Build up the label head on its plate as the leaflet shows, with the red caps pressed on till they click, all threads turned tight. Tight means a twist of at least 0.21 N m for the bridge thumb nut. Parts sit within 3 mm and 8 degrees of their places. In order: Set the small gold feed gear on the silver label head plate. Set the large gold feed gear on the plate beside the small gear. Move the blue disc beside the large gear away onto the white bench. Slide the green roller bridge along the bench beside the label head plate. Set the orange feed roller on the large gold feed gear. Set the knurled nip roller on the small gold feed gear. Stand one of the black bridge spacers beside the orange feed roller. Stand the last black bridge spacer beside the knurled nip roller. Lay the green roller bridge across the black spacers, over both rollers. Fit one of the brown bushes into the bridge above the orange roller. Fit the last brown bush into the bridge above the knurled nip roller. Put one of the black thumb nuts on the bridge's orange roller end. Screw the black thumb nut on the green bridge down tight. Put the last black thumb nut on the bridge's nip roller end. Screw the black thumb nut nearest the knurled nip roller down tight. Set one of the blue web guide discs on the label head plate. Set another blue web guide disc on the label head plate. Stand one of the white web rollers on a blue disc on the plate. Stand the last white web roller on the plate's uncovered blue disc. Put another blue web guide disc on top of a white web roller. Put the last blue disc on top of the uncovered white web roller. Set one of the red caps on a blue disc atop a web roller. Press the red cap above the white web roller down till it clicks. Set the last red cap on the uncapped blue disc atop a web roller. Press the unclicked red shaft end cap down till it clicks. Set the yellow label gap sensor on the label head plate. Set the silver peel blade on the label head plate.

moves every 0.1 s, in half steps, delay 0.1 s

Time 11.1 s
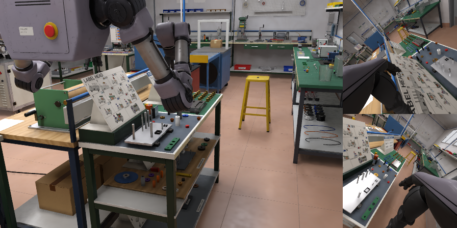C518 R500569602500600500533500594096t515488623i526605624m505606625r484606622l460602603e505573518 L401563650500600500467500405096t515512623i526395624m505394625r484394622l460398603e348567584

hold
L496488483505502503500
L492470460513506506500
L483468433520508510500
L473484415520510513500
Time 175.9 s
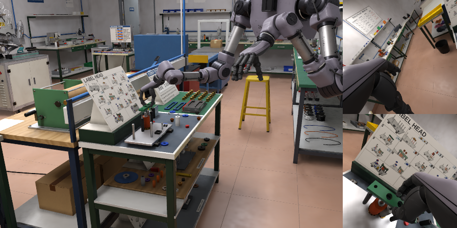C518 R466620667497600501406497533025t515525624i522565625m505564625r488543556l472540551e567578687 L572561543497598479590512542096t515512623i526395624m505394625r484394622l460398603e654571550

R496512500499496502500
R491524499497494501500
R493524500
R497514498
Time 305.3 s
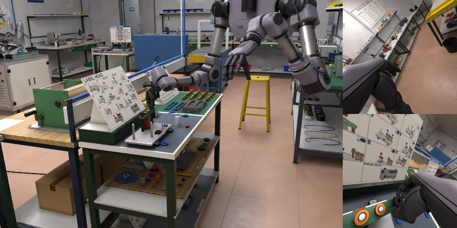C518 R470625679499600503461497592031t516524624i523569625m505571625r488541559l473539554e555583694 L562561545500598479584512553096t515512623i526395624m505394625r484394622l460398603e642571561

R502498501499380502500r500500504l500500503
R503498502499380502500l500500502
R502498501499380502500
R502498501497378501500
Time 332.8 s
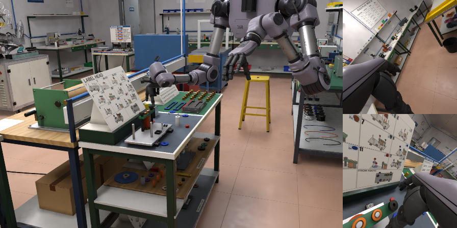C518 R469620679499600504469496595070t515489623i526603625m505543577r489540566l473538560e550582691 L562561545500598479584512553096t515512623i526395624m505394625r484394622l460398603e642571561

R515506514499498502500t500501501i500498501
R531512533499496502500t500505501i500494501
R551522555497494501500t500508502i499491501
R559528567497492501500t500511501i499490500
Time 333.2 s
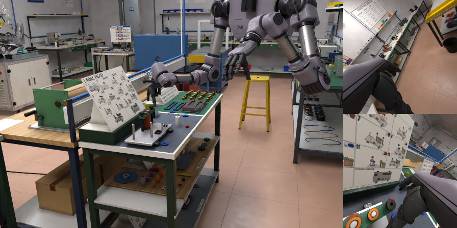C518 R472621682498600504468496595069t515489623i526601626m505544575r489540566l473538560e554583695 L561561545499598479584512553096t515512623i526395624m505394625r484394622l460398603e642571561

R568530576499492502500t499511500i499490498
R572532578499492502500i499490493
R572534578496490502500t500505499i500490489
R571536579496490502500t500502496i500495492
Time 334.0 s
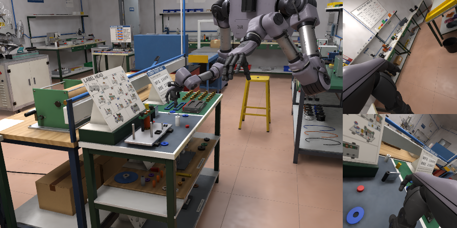C518 R501634713496600499456499590038t516509618i524579613m505544575r489540566l473538560e583574733 L561561545499598479584512553096t515512623i526395624m505394625r484394622l460398603e642571561

R565544573499492502500t500502500i500498499l500500499
R561546569497492501500t500506500i500495499m500500498r500500498l500500498
R555548560497492501500t500502497i500501500m500500499r500499500l500499500
R543546548497494501500l500500501
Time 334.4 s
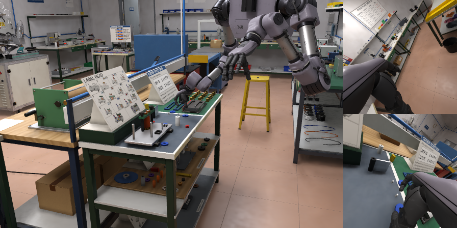C518 R515644728494600497451500587032t516514614i524576611m505544574r489540566l473538559e594563747 L562561545500598479584512553096t515512623i526395624m505394625r484394622l460398603e642571561

R529538530i500503501m500500501r500500501l500500501
R514528516
R504518505
R502510501
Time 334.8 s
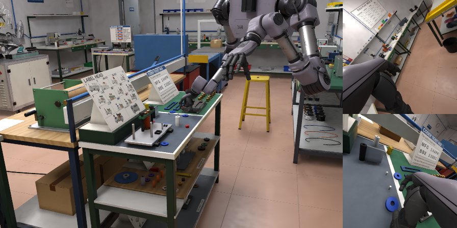C518 R521652736494600496449500586032t516515610i524579611m505544574r489540566l473538560e597559750 L562561545500598479584512553096t515512623i526395624m505394625r484394622l460398603e642571561

hold
hold
hold
R498520499500498500500
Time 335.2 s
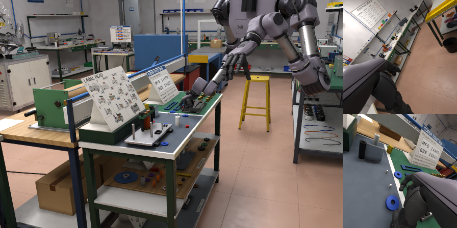C518 R522653736494600496449500586032t516515610i524579611m505544574r489540566l473538560e597560749 L562561545500598479584512553096t515512623i526395624m505394625r484394622l460398603e642571561

R498538499
R500542500
R500530500
R500516500502500501500
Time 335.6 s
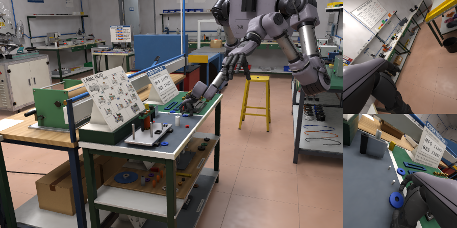C518 R521660736494600496448500586032t516515610i524579611m505544574r489540566l473538560e596563746 L562561545500598479584512553096t515512623i526395624m505394625r484394622l460398603e642571562

hold
R501506498t500503499i500497499
Rt500507499i500493499
Rt500510499i499490499
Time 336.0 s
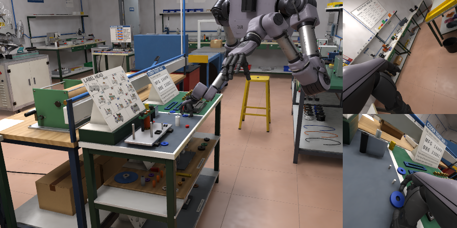C518 R521661736493600497448499585030t516516608i524577610m505544574r489540566l473538560e596564744 L562561545499598479584512553096t515512623i526395624m505394625r484394622l460398603e642571562

Rt500503500i500498500
Rt500504500i500497499m500500498r500500498l500500498
Rt501506499i500496498m500500497r500500497
Rt500506499m500500497l500500497
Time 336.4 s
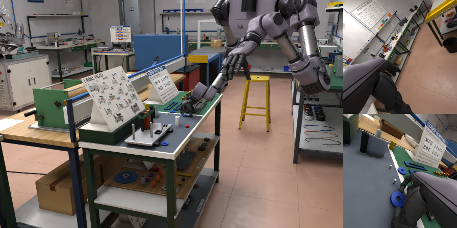C518 R521661736493600496448500585022t516521608i523572609m505544573r489540565l473538559e596564744 L562561545499598479584512553096t515512623i526395624m505394625r484394622l460398603e642571562

Rt500506499i499494498m500500497r500500497
Rm500500497r500500497l500500498
Rm500500497l500500498
Rm500500497r500500497l500500498
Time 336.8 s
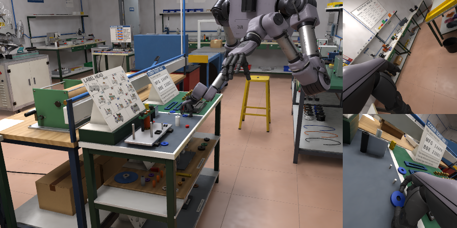C518 R521661736494600496448500585021t515522607i523571609m505544569r489540561l473538556e596564744 L562561545499598479584512553096t515512623i526395624m505394625r484394622l460398603e642571561

R502492501m500500497l500500498
R502474501
R496450488500498500500i500495499m500500497r500501498l500501498
R484432464500496500500t501503500i500497500
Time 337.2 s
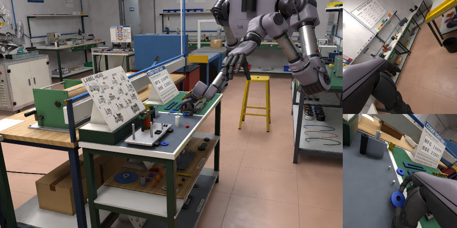C518 R521658735494600496448500585021t515522608i523571609m505544566r489540559l473538554e596563745 L562561545500598479584512553096t515512623i526395624m505394625r484394622l460398603e642571561

R477430439500492500500i500498500m500501499r500501499
R471438421500490500500i500497499r500501500l500501500
R466446411500490500500t501504499i500496499l500501499
R462452406500490500500t501505499i500495499m500500499r500501499
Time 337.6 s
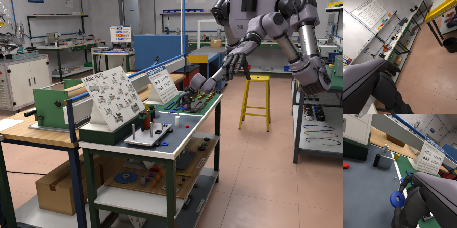C518 R516644722494600496443500582022t515522608i523571609m505545565r488542557l473539553e598563744 L562561545500598479584512553096t515512623i526395624m505394625r484394622l460398603e642571562

R460460405500488500500t501503499i500497499
R457464403500488500500m500500501r500500501l500500501
R453466402500488500500
R450470406500488500500m500500502
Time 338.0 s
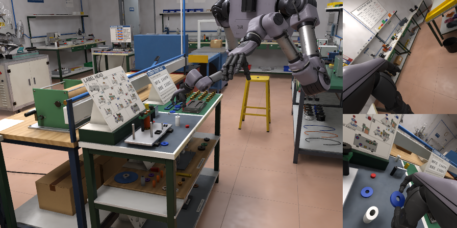C518 R508635702494600496437500577022t516522608i523571609m505544564r488542557l472540552e597573728 L562561545500598479584512553096t515512623i526395624m505394625r484394622l460398603e642571562

R450472406500486500500r500500501l500499501
R449476407498486499500
R446476405498488499500
R443478406500488500500
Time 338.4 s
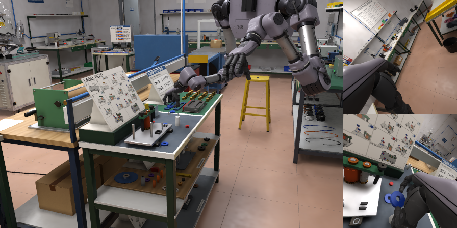C518 R497629682495600495429500571022t516522608i523571609m505544566r488542559l473539553e590581709 L562561545500598479584512553096t515512623i526395624m505394625r484394622l460398603e642571562

R442480407500488500500
R442482412499488502500
R437484412499486502500
R435488412500486500500
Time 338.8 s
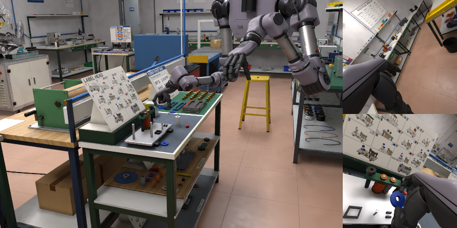C518 R484625663495600495424500565022t516522608i523571609m505544566r488542559l473539553e579584690 L562561545499598479584512553096t515512623i526395624m505394625r484394622l460398603e642571562

R433490411500488500500
R433490414498488499500
R431494417497486501500t501504499i500496499l500501500
R429498418499486502500t501505499i500495499m500500499r500500499l500501499
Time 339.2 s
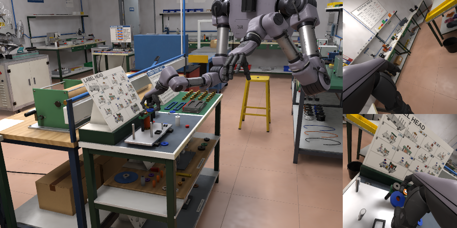C518 R470623645497600495418501557022t516522608i523571609m505544566r488542559l473539553e565582676 L562561545500598479584512553096t515512623i526395624m505394625r484394622l460398603e642571562

R430504423500488500500m500500498r500501498l500501498
R438510433500490500500t501506499i500494498
R456516454m500500498r500501498
R475522475499496502500t500507499i499493498
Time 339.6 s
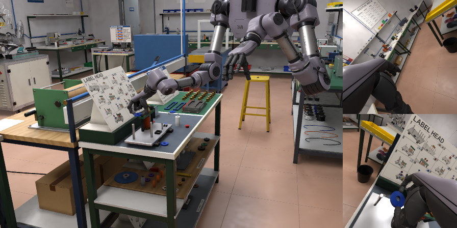C518 R456625629497600495413500550021t516522608i523571609m505544564r488543557l472540552e550576665 L561561545499598479584512553096t515512623i526395624m505394625r484394622l460398603e642571562

R489520488
R494512494i500495498l500501499
Rt502504499i500497499
Rt502503499m500500501r500499501l500500501
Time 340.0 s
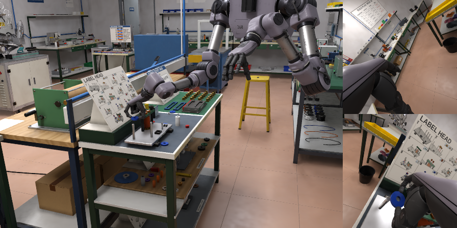C518 R454628627497600494413500549021t515522608i523571609m505544563r488543556l472540551e545574662 L562561545499598479584512553096t515512623i526395624m505394625r484394622l460398603e642571562

Rm500500502r500499502l500499502
Rm500500503r500499503
Rl500499502
hold
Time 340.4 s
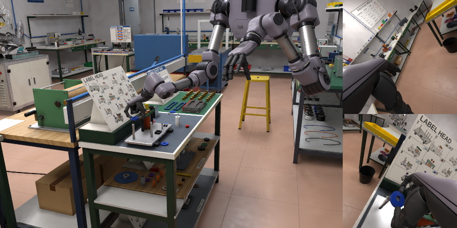C518 R454628627497600494413500549021t516522608i523571610m505544565r488542558l472540553e545574662 L562561545500598479584512553096t515512623i526395624m505394625r484394622l460398603e642571561

hold
R495508492
R491516485498500499500
R488516481
R491514485497500501500
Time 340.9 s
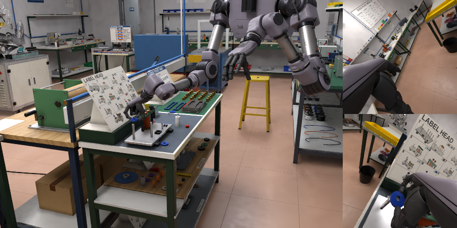C518 R453630625497600494413500549022t516522608i523571610m505545566r488542559l473539554e544573661 L562561545500598479584512553096t515512623i526395624m505394625r484394622l460398603e642571561

R495512492
R499510497
R500510500
R500508500
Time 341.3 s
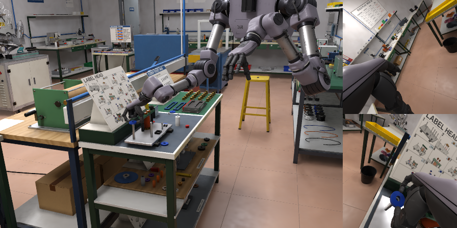C518 R452632623497600493413501549022t516522608i523571610m505545566r488542559l473539554e542572660 L562561545500598479584512553096t515512623i526395624m505394625r484394622l460398603e642571562

R500508500
R500508500
R500506500
hold
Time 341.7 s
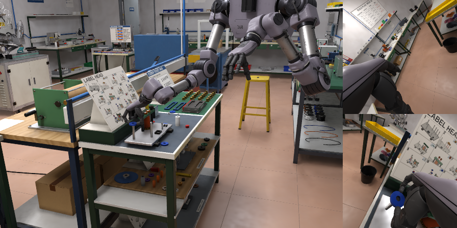C518 R452634623497600493413501549022t516522608i523571610m505545566r488542559l473539554e542572660 L562561545500598479584512553096t515512623i526395624m505394625r484394622l460398603e642571562

hold
R500512500
R500528500
R500544500
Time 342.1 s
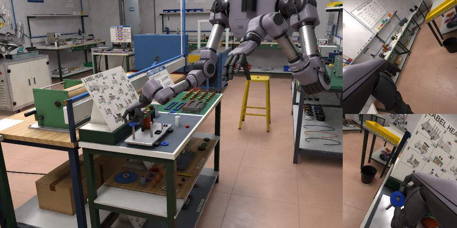C518 R452634623497600493413501549022t516522608i523571610m505545566r488542559l473539554e541572660 L562561545499598479584512553096t515512623i526395624m505394625r484394622l460398603e642571561

R500550500
R500550500
R500546500t500503499i500497499
R500536500t500504499
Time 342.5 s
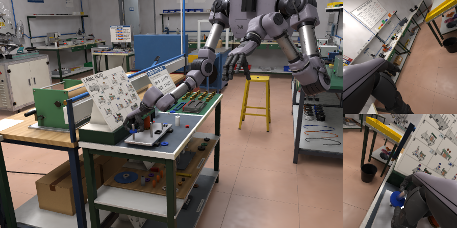C518 R452645623497600493413501549022t516522608i523571609m505545566r488542559l473539554e538570659 L562561545499598479584512553096t515512623i526395624m505394625r484394622l460398603e642571561

R500526500t500503499
R500514500t500501500i500499500
Rt501500500i500501500
Rt500499500
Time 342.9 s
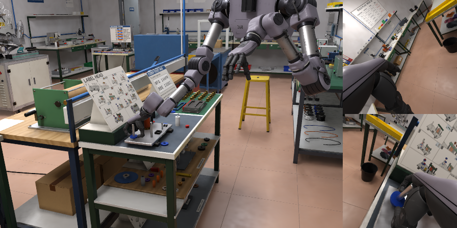C518 R452651623497600493413501549022t516521608i523571610m505545566r488542559l473539554e535567657 L562561545499598479584512553096t515512623i526395624m505394625r484394622l460398603e642571562

Rt500499500i500501500
Rt500498500i500501500
Rt500496501i500503500
Rt500495501i500505500m500499502r500499502l500499502
